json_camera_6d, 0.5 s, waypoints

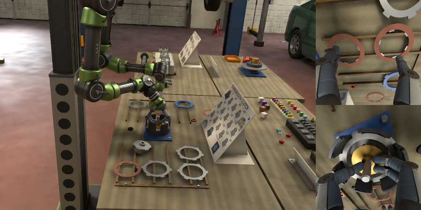R 0 102 1713, 2 93 37, -97 -7 23, 16, tips 0 -17 128, 12 16 131, -12 17 130. L 9 -17 1957, -5 92 39, 14 -38 91, 126, tips 0 76 145, 12 -74 147, -12 -74 146. Base. Camera 1650, 5 -92 -40
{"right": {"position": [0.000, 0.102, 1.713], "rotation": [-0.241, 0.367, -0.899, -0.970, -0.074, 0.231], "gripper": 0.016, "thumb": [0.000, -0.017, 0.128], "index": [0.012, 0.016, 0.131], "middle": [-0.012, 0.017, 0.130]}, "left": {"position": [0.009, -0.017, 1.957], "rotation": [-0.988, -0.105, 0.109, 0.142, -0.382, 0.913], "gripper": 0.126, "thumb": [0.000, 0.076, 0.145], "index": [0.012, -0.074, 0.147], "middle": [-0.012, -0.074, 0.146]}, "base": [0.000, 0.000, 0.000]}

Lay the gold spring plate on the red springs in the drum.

{"right": {"position": [-0.001, 0.103, 1.714], "rotation": [-0.241, 0.366, -0.899, -0.970, -0.075, 0.230], "gripper": 0.029, "thumb": [0.000, -0.025, 0.128], "index": [0.012, 0.024, 0.131], "middle": [-0.012, 0.024, 0.130]}, "left": {"position": [0.009, -0.017, 1.957], "rotation": [-0.988, -0.106, 0.109, 0.142, -0.382, 0.913], "gripper": 0.126, "thumb": [0.000, 0.075, 0.145], "index": [0.012, -0.074, 0.147], "middle": [-0.012, -0.074, 0.146]}, "base": [0.000, 0.000, 0.000]}
